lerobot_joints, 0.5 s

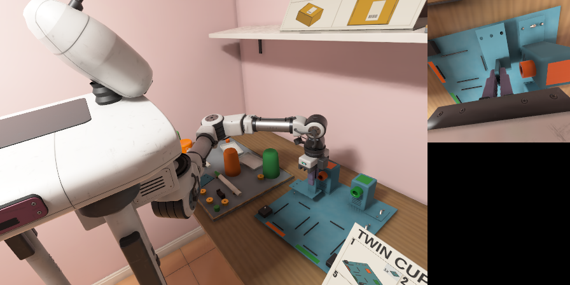R joints -48 95 87 103 -95 -92 27, 738 -38 903, 0 0 -100, 99 12 0, 7. Torso joints 597. Base. Camera 141 -529 1508, 37 80 -48, 86 -48 -15
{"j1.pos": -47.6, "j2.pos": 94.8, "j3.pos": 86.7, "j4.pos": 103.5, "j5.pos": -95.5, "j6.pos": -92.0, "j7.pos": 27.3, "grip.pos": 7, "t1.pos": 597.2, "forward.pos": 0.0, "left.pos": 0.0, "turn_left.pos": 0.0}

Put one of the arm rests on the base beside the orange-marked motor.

{"j1.pos": -47.2, "j2.pos": 94.1, "j3.pos": 87.4, "j4.pos": 103.2, "j5.pos": -94.6, "j6.pos": -91.7, "j7.pos": 27.9, "grip.pos": 0, "t1.pos": 597.3, "forward.pos": -0.2, "left.pos": 0.3, "turn_left.pos": 0.0}
